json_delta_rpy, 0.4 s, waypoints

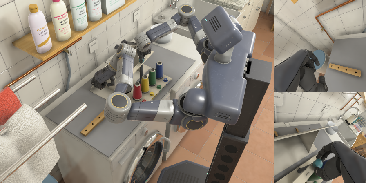R 488 -258 226, 0 0 -100, 28 -96 0, 21, tips 14 28 124, 23 64 125, 6 64 125, -10 43 56, -22 42 51. L 537 110 300, 0 0 -100, -85 -53 0, 18, tips 17 -24 107, 17 -70 108, 6 -43 74, -10 -40 66, -21 -39 60. Base. Camera 7 955 1229, 28 -66 -70, -92 -39 0

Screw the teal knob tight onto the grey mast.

{"right": {"position": {"x": 1.5, "y": 1.1, "z": 0.3}, "rotation": {"roll": 0.3, "pitch": 0.7, "yaw": 1.5}, "grip": 0.06, "thumb": {"thumb_x": 1.0, "thumb_y": 3.0, "thumb_z": 0.0}, "index": {"index_x": 0.0, "index_y": -1.0, "index_z": 0.0}, "middle": {"middle_x": 0.0, "middle_y": -1.0, "middle_z": 0.0}, "ring": {"ring_x": -0.3, "ring_y": -0.5, "ring_z": -0.4}, "little": {"little_x": 0.4, "little_y": 0.0, "little_z": 0.0}}, "left": {"position": {"x": 0.5, "y": 0.0, "z": -0.3}, "rotation": {"roll": 0.2, "pitch": -0.1, "yaw": -0.6}, "grip": 0.20, "thumb": {"thumb_x": 0.0, "thumb_y": -0.1, "thumb_z": 0.0}, "index": {"index_x": 0.0, "index_y": -0.7, "index_z": -0.7}, "middle": {"middle_x": 0.0, "middle_y": -0.2, "middle_z": -0.6}, "ring": {"ring_x": 0.0, "ring_y": -0.1, "ring_z": -0.6}, "little": {"little_x": 0.3, "little_y": 0.0, "little_z": 0.1}}, "base": {"forward": 0.1, "left": -0.2, "turn_left": 0.0}}
